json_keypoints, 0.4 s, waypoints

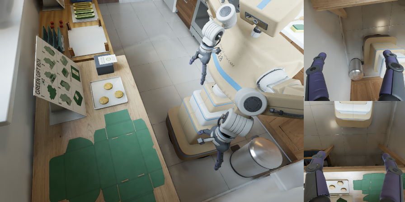R 282 20 988, 0 0 -100, 0 100 0, 126, tips 0 -74 146, 0 74 147. L 388 407 955, 0 0 -100, 0 -100 0, 126, tips 0 75 146, 0 -74 147. Base. Camera 714 554 1608, -20 -53 -82, -96 26 7
{"right": {"points": [282.1, 19.8, 1108.0, 282.0, -53.5, 988.2, 282.0, 92.6, 987.8], "thumb": [0.0, -74.4, 146.1], "index": [0.0, 73.6, 146.7]}, "left": {"points": [387.8, 406.9, 1075.4, 387.7, 333.6, 955.5, 387.7, 479.7, 955.2], "thumb": [0.0, 74.5, 146.0], "index": [0.0, -74.1, 146.5]}, "base": [0.0, 0.0, 0.000]}

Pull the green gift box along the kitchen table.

{"right": {"points": [283.1, 17.4, 1107.7, 283.0, -55.7, 987.7, 283.0, 90.4, 987.7]}, "left": {"points": [388.9, 404.8, 1075.2, 388.7, 331.7, 955.1, 388.8, 477.8, 955.2]}, "base": [49.8, -42.2, 0.147]}
